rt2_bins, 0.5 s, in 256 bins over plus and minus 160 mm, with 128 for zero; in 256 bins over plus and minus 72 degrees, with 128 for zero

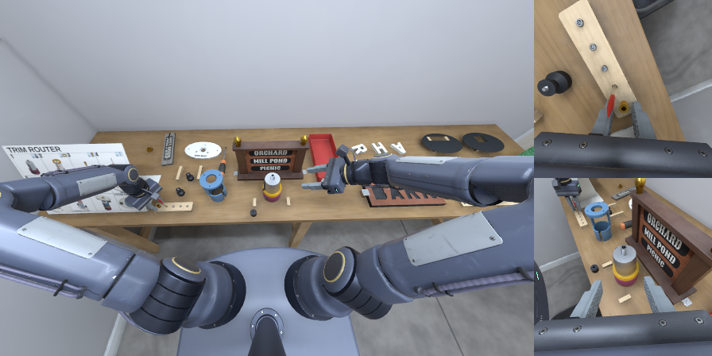R 374 -165 217, 33 71 -62, 91 -42 0, 60. L 391 441 37, 0 0 -100, -84 54 0, 26. Base. Head -3 56. Camera 43 -3 728, 55 -3 -83, -6 -100 0

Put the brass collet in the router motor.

0 128 128 128 128 128 128 117 128 128 128 128 128 128 255 128 128 128 128 128
